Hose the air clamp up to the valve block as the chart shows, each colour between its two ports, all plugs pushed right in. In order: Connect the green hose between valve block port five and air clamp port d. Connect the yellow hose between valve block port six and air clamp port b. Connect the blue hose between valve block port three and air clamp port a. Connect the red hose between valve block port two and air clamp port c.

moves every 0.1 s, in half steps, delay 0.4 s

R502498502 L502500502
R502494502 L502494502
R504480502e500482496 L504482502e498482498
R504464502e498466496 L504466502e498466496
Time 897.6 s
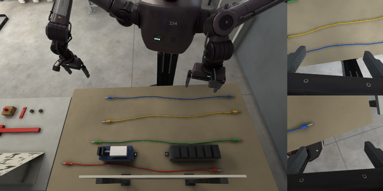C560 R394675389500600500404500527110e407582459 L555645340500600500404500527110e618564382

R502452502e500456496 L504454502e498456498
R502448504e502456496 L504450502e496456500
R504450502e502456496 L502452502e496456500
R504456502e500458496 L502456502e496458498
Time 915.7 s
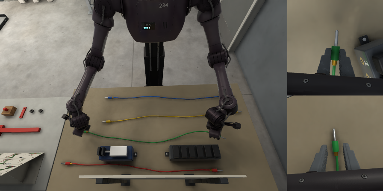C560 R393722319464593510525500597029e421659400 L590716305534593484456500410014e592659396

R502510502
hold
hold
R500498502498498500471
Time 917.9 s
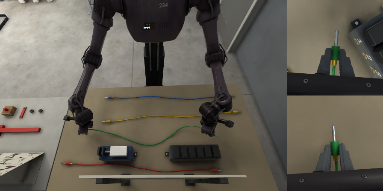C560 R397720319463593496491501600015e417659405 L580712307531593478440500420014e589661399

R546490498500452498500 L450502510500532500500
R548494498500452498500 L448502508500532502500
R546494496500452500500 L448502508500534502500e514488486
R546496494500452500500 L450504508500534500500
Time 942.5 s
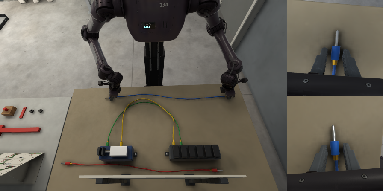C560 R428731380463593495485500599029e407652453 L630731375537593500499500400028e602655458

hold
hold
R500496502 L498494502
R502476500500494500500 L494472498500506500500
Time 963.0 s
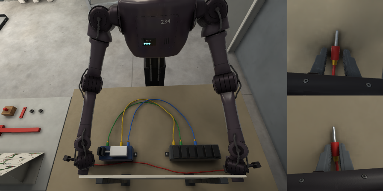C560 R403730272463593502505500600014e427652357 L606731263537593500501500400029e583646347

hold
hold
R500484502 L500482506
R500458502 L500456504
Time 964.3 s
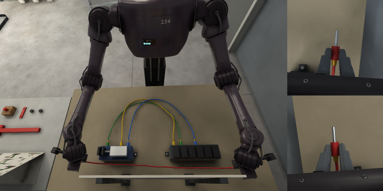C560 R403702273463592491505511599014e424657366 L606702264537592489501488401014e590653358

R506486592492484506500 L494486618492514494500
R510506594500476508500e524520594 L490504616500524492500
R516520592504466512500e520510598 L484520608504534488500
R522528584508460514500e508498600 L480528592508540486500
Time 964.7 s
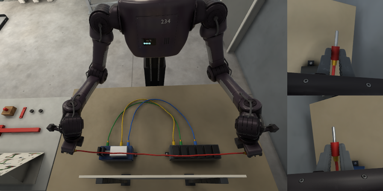C560 R403684284462588470502533594014e426665382 L606684280537587469498467406014e589663378

R526532570510456514500e488484590 L478532572510544486500
R530534552510454514500e468474576 L476536552510544486500
R532536540510454512500e446466562 L472538538510544486500
R538538530510454512500e432458546 L466538528512546488500
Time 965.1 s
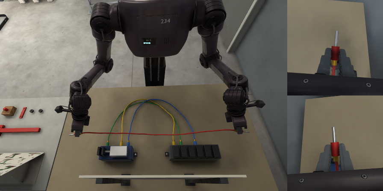C560 R406686304463585462479532592014e431669404 L603686304536584460476467409014e586669405

R542540524510454510500e424450532 L462540522512546490500e576448508
R548540520512454510500e428450514 L456540518512546492500e582442492
R552540516512452508500e436454496 L454540514512546492500e568446480
R554540512512452508500 L452542510512546492500
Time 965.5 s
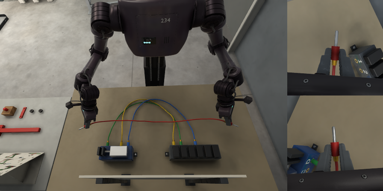C560 R413693315468584456445521581014e423663422 L597693315532584455443479420014e598660422

R556540508512454506500 L452540508512546494500
R556538502514454504500 L450536504514546496500
R556536500514454504500 L450534502514546496500
R554534496514454504500 L452532496514544498500
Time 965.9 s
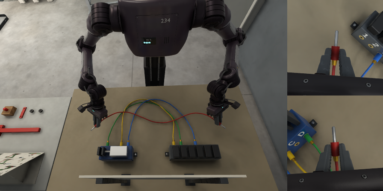C560 R425703319479586454416508553014e404649425 L586704318521586454415492447014e618646419

R548532488514458502500 L456532488514540498500
R542534476510466500500 L464534476510534500500
R530538464506476500500 L474538464506524500500
R520534460502486500500 L482534460504514500500
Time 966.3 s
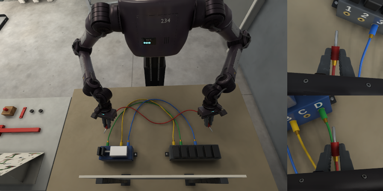C560 R436711319490590458403501526014e402650419 L577711319510590457403499475014e619646414

R512526466500492500500 L488526466500508500500
R506516478 L496516480
hold
L500498502
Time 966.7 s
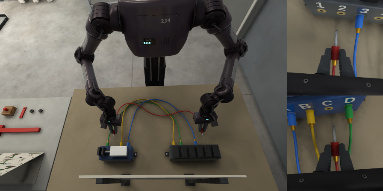C560 R444719312499593463400500503014e406656409 L570719312501593463400500498014e615652405

hold
hold
hold
L500500500
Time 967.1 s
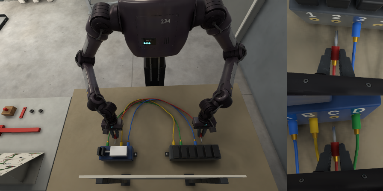C560 R445722308500593462400500500014e407657404 L569722308500593462400500500014e613654401

R498500500 L500500498
R498500500 L500500498
hold
hold
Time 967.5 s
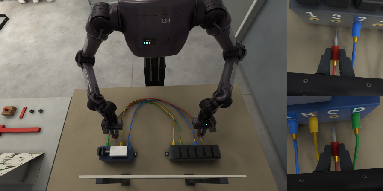C560 R445722308500593462400500500014e407657404 L569722308500593462400500500014e612654400

R500500500
R498498492500498498500 L504498494
R498498482 L506498486502502502500
R498498482502498500500 L504498484
R500500486 L502498486
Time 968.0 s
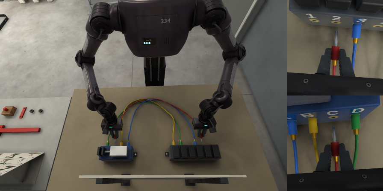C560 R445722307499593462400500500014e407657404 L569722307500593462400500500014e612654400

R500498486 L500498486
R500498488 L502498490
L500498494
hold
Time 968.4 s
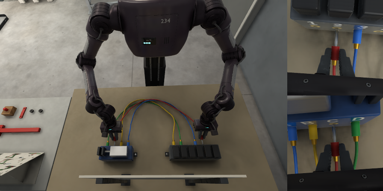C560 R445722304501593463400500499014e408658401 L570722304499593463400499501014e611655398

hold
hold
hold
hold
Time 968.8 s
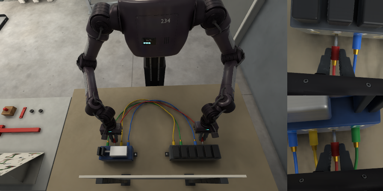C560 R445722302500593463400500499014e410659399 L570722302499593463400500501014e610656396

R500498494 L500498494
R500498486 L500498486
R500498482 L500498482
R502498476 L500498476
R502498472 L500498472
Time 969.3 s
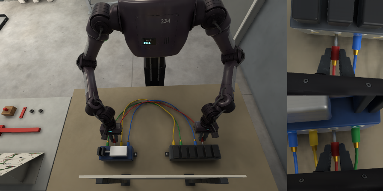C560 R445722301500593463400500499014e410659399 L570722301499593463400500501014e610656396

R500498474 L500498474
R500498472 L500498472
R500498468 L500498468
R502498466 L500498466
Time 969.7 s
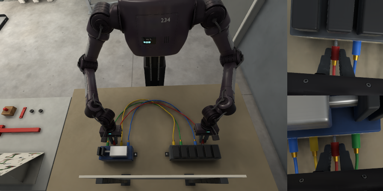C560 R445722299500593464400500499014e411660395 L570722299500593464400500501014e608657393

R500498466
R500498472 L500498478
hold
hold
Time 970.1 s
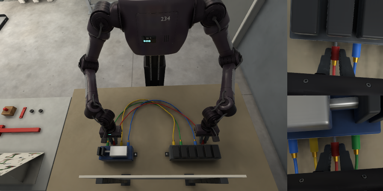C560 R445722298500594465400500498014e413660393 L570722297499594465400500501014e606658390

L500498484
R502498492e488494502 L500498492e510494500
R502498500 L500498500
R500498504 L500498504
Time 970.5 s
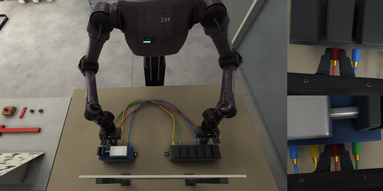C560 R445722296500594465400500499014e413660392 L570722296500594465400500501014e606658389

R500498508 L500498508
hold
hold
R500496508500500500515 L500498508500500500515
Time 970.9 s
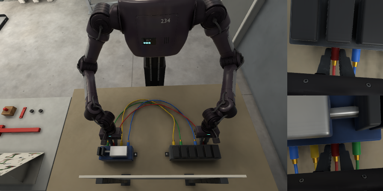C560 R445722296500593464400500499014e412660393 L570722296500593464400500501014e607657390

hold
hold
hold
hold
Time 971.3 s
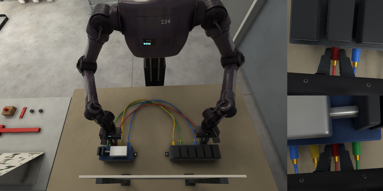C560 R445722296501593463400500499014e411659394 L570722296499593463400499501014e608657391

R500500502
R500488502 L500486502
R498466506 L502464506
R496442512494500500500 L504442512496500500500
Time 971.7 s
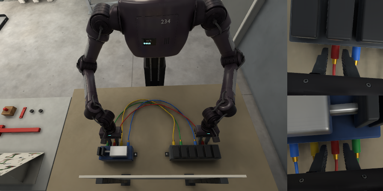C560 R445722297500593463400500499029e411659395 L570722297499593463400499501029e608657392

R492428518486500500500 L508428518486500500500
R486428520478500500500 L514428518478500500500
R484440516472500500500 L516440516472498500500
R486450510474500500500 L514450512474500500500
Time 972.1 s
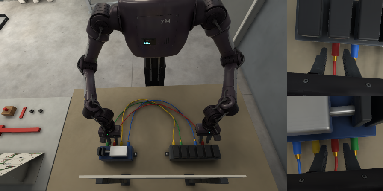C560 R444717297501593463400500499029e411660395 L570717298499593463400499501029e608657392

R484454508480500500500 L514454508480500500500
R488466504488500500500 L512468504488500500500
L506486502
hold
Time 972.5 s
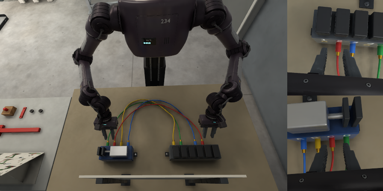C560 R442703301500585448400500499029e404655405 L573703301500585448400500500029e616651402

hold
hold
hold
hold
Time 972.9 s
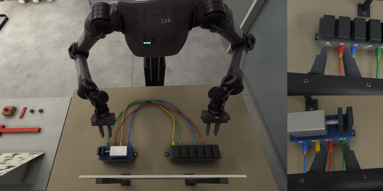C560 R440697302500581441400500499029e399650411 L575697302499581442400500501029e622645407

R500498504 L500498504
R500498504
hold
hold
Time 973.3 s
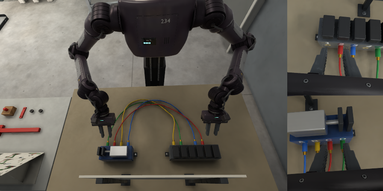C560 R440697302500581441400500499029e399650411 L575697302499581442400500501029e622645407

hold
hold
hold
hold
